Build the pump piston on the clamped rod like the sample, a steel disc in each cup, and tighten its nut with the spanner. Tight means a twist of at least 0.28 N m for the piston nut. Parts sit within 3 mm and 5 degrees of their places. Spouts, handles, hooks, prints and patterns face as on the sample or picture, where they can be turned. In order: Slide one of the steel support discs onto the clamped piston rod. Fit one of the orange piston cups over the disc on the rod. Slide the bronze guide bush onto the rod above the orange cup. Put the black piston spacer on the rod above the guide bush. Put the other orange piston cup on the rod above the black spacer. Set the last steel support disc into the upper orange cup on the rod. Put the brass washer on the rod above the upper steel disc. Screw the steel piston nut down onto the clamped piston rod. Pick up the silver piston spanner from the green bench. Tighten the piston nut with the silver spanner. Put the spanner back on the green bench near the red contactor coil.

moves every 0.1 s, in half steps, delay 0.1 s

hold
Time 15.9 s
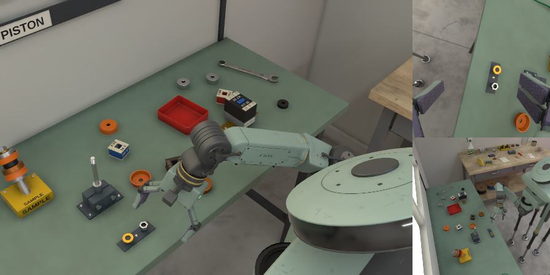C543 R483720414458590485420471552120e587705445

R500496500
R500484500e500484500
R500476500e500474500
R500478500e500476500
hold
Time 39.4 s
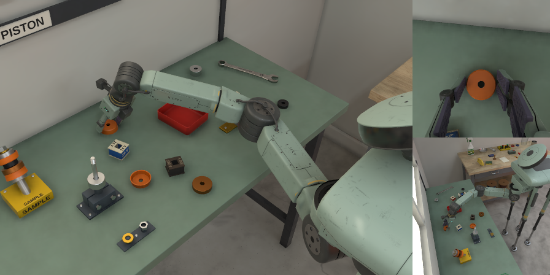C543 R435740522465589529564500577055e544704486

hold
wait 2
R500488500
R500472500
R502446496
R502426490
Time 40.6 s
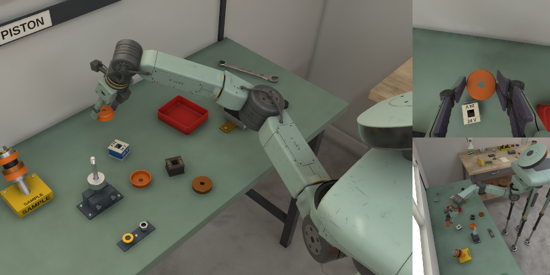C543 R436716508463589528560500580055e544692483

R506450407500490500500
R507450405498488499500
R507450405498488499500
R507450405498490499500
R506452407498490499500
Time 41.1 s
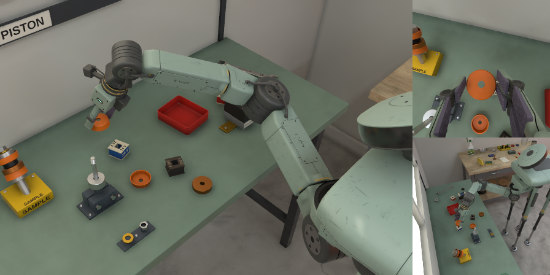C543 R438702483460589524552500586055e545684481

R506454407500490500500e482476481
R507460400500490500500
R508474403
R505490413
R505508434
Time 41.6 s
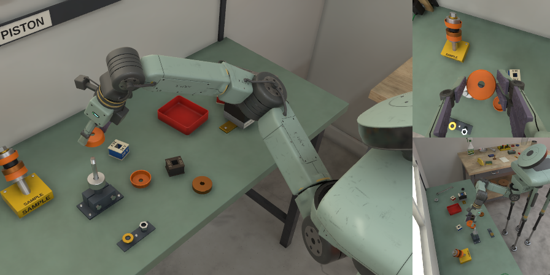C543 R440692457459589521546500589055e541677476

R503522458
R500528480498498499500
R500526496
R500516500
hold
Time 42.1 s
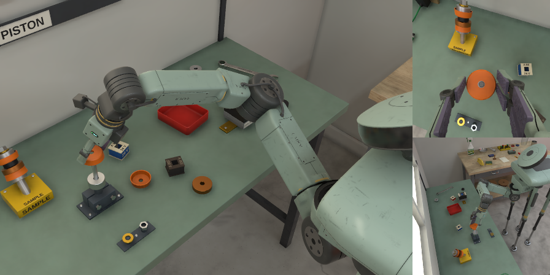C543 R440698449459589520545500589055e540677476

R500500500
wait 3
R500506500
R500512500
R499514502
R499514502
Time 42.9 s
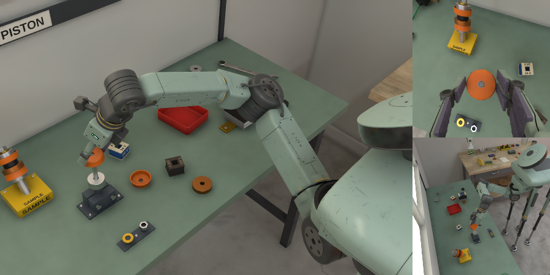C543 R440700449459589521545500589055e540678476

R500514500
R501518498
R500532500
R500546500
R500554500
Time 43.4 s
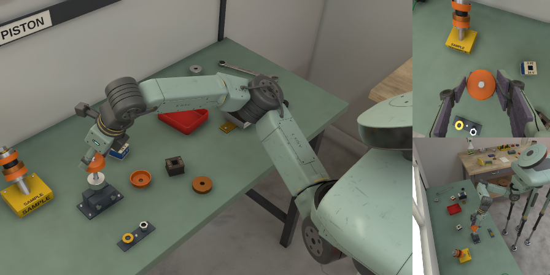C543 R440706449459589521545500589055e540682478

R500556500
R500544500
R500530500
R500520500e498516505
R500514500
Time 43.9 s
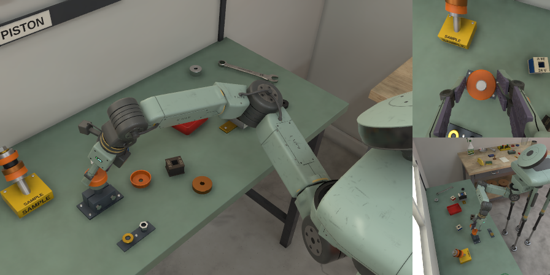C543 R440718449459589521545500589055e541687480

hold
R500502500500500500514
hold
hold
hold
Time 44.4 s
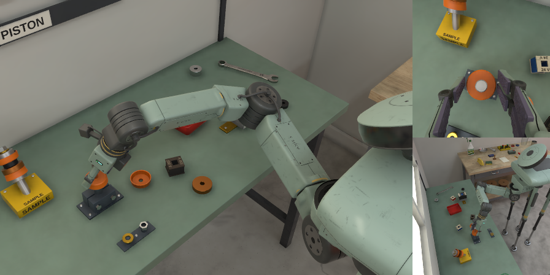C543 R440719449459589520545500589062e541688481

hold
hold
R503486497500500500506
R511474494
R532470486
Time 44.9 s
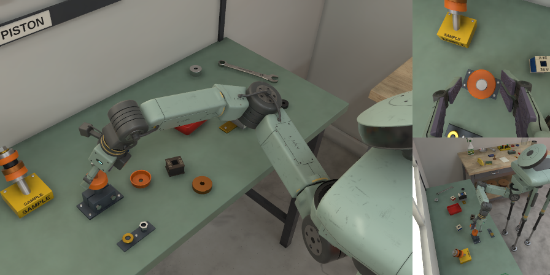C543 R441718449459589520545500589071e541687481

R554474476
R578478471
R594484475500502500500
R603500499499506497500
R602516527498512495500
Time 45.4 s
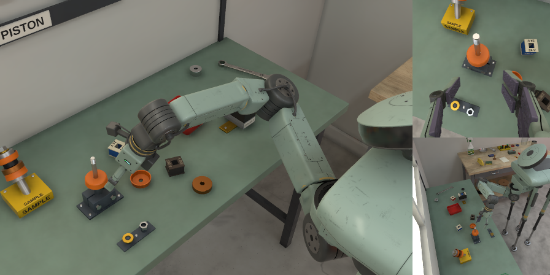C543 R462712443459589521547500588075e555683485

R599526543496516494500e584526528
R599528548496514494500e589534526
R598530550496514494500e594532519
R600530550497514492500e601530514
R598528551497514492500e613504497
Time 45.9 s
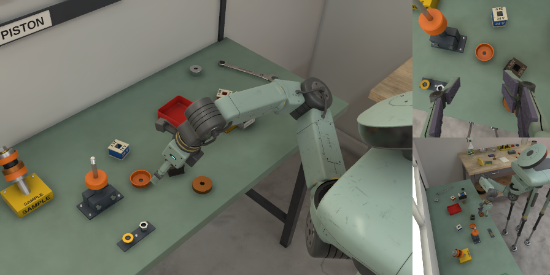C543 R486719454465591524557501582075e575689490

R596530551496514494500e620504489
R578538541498512495500
R557548529497510497500
R530546515
R513534506
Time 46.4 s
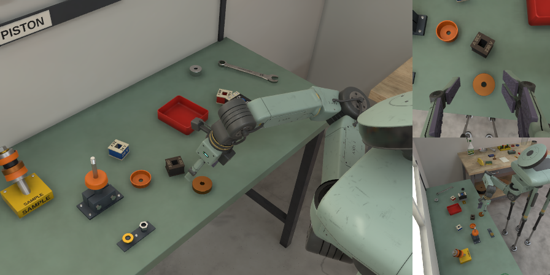C543 R507730464471592524565501576075e603697489

R502518501501500498500
hold
R500500500
hold
hold
hold
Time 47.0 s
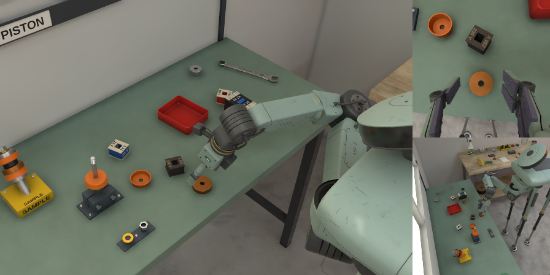C543 R508732464471593525565500576075e603697489

R500510500
R500520500
R500530500
R500532500
R500528500
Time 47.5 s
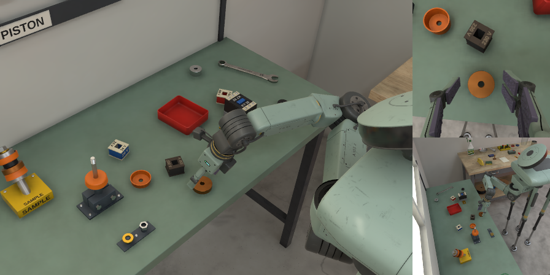C543 R507737464471593525565500576075e604699489

R500522500
R500512500
hold
hold
R501500498500500500468
hold
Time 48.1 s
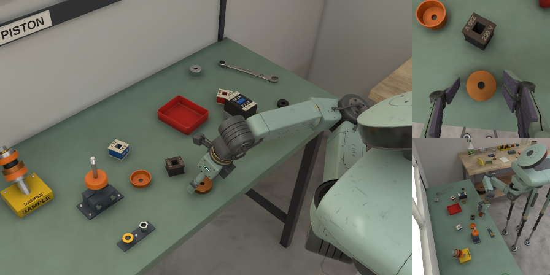C543 R507741464471593525565500576075e604701489

R500500500
hold
hold
hold
hold
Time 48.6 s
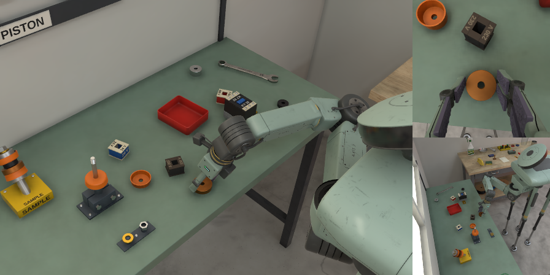C543 R508741464471593525565500576056e604701489

hold
hold
hold
R500486500
R500470500
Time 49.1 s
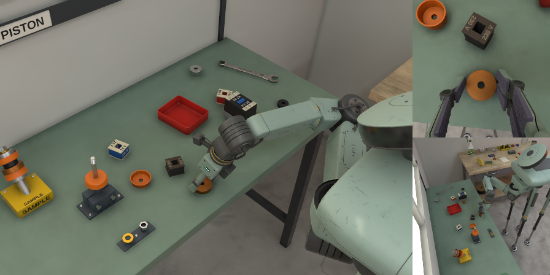C543 R508741464472593525565500576055e604701489

R496442500
R488420497
R466410492500496500500
R443416486500492500500e431452503
R422426483500490500500
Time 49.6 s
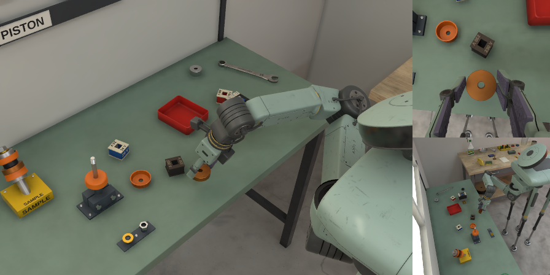C543 R502722463471593524564500577055e595690489

R410440480500488500500
R407446479502488501500
R407446477501488503500
R406444476501488503500
R407446479499488502500
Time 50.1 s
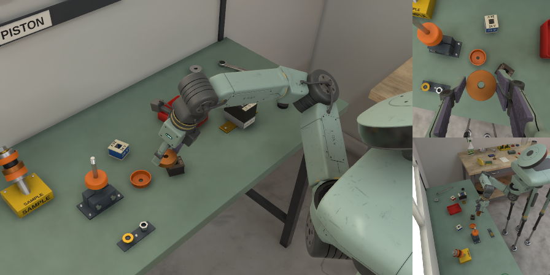C543 R481708458470593521556500583055e574680487

R407446479499488502500
R407450479502488501500e412478466
R400460478502490501500
R400474478501494503500
R414490482
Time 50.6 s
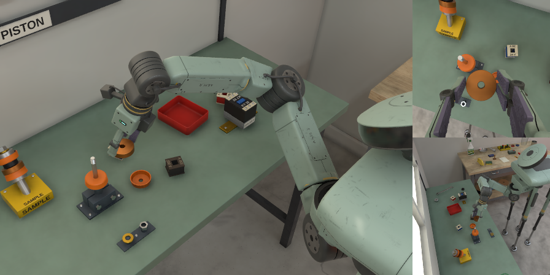C543 R452694452468593517546500589055e545671475

R434504486
R462518492
R486524498
R497516503
hold
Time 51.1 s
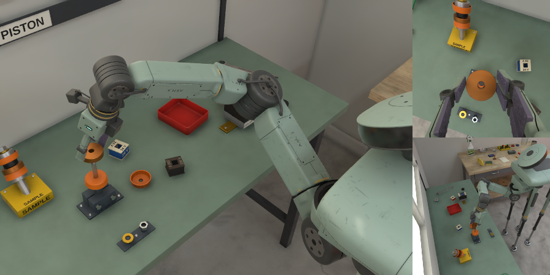C543 R440696449467593517546500589055e537672472

hold
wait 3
R502500501
hold
hold
hold
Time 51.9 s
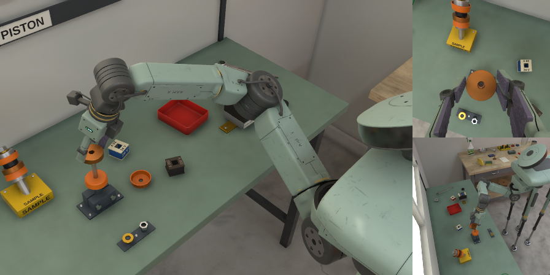C543 R440697449466593517546500589055e538673472

R500504500
R501510498
R501512498
R500512500
R500520500
R502530501
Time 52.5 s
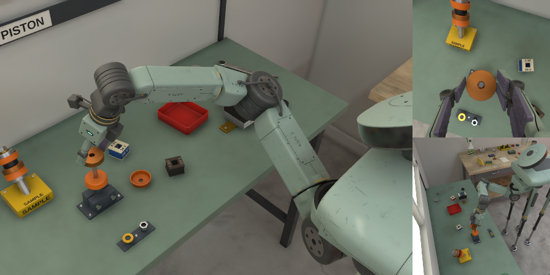C543 R440700449466593517546500589055e538674473

R502546501
R500556500
R500550500
R500536500
R501522498
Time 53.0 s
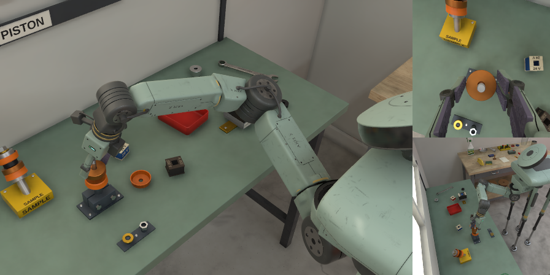C543 R440713449466593517546500589055e539680477

R501514498
R502506501
R502504501500500500513
hold
hold
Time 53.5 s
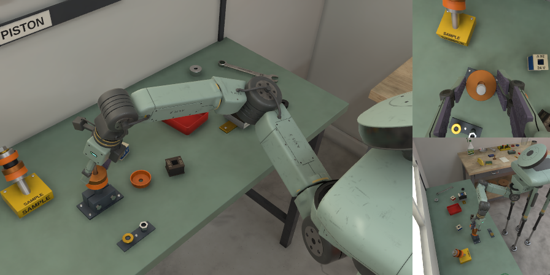C543 R440715449466593517546500589057e539681477

hold
hold
hold
R503488499500500500490
R509472495
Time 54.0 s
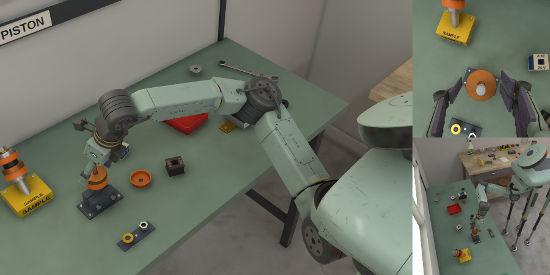C543 R440715449466593517546500589068e539680477

R529456484
R550448476e525478502
R563452486
R565464500
R558482517501508498500
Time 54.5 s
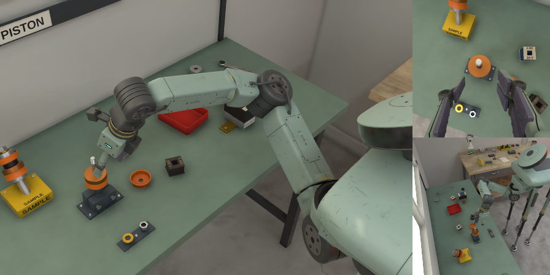C543 R451704446466592518546500589058e545676478

R552496531501514498500
R559504550500518500500
R571508566500520500500
R583508575500520500500
R583508575500520500500e586520522
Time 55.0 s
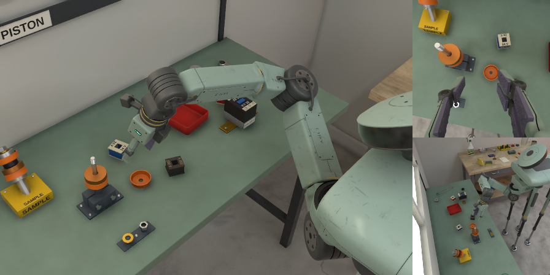C543 R471704460469592523560500580059e566676484

R582508577501520498500e584520517
R582508577501522498500e584520513
R581508575500522500500
R581508575500520500500
R584510578501520498500
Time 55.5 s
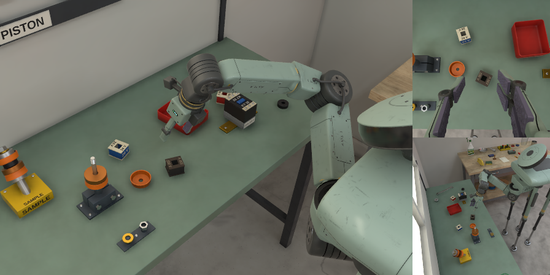C543 R491706478473592528573500569059e585681487

R583510575503522499500
R583508575503522499500
R583508575501520498500
R581508575500520500500e578498471
R583508575502522501500e578494466
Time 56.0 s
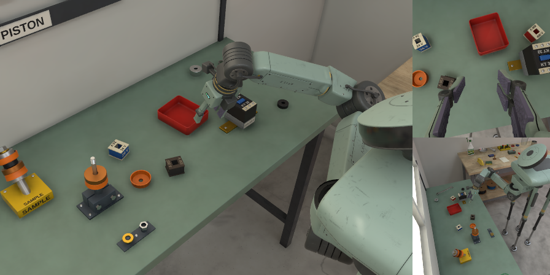C543 R513708498479592533584500554058e607686484

R583506574503522499500
R583508575503520499500
R582510577500520500500
R581508575500520500500
R585508576502522501500
